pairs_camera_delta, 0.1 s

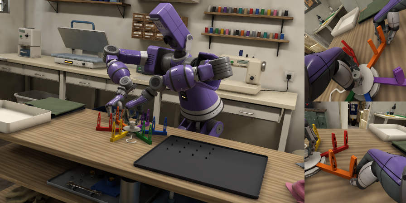R -186 96 1671, 17 97 -17, -83 5 -55, 2, tips 15 34 124, 16 58 125, 6 44 67, -10 36 61. L -95 98 1531, -8 97 21, 99 6 9, 20, tips 16 -28 124, 23 -63 125, 5 -63 125, -10 -43 56. Base. Camera 489, 9 -97 -22

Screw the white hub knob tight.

R: position x=+0 y=+0 z=+0 grip=-2 thumb thumb_x=+1 thumb_y=+14 thumb_z=-5 index index_x=+2 index_y=-14 index_z=-5 middle middle_x=+0 middle_y=+0 middle_z=+0 ring ring_x=+0 ring_y=+0 ring_z=+0 | L: position x=+0 y=+4 z=-1 rotation rx=-1.4 ry=+15.1 rz=+3.4 grip=-15 thumb thumb_x=+1 thumb_y=-33 thumb_z=-13 index index_x=-3 index_y=+18 index_z=-7 middle middle_x=+0 middle_y=+16 middle_z=-7 ring ring_x=+0 ring_y=+0 ring_z=+0 | base forward=+0 left=+0 turn_left=+0.0
